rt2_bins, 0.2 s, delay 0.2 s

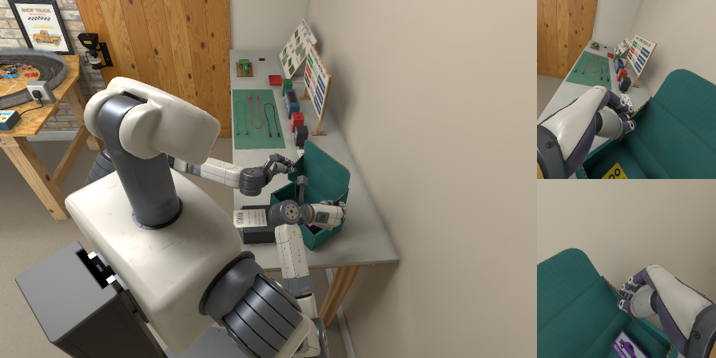R 561 -107 187, 85 18 -50, 25 -97 8, 1, tips 18 38 124, 24 56 126, 7 52 124, -10 43 56, -22 42 51. L 597 105 187, 75 -45 -50, -55 -83 -8, 1, tips 18 -38 124, 25 -56 127, 6 -51 124, -10 -43 56, -22 -42 51. Base. Camera -76 -330 915, 55 44 -71, 67 -74 5

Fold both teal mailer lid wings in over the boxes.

0 119 129 119 127 120 129 255 127 128 128 128 128 128 127 129 128 128 128 128 128 128 128 120 129 119 128 119 127 255 128 128 128 128 128 128 128 128 128 128 128 128 128 128 128 128 128 128
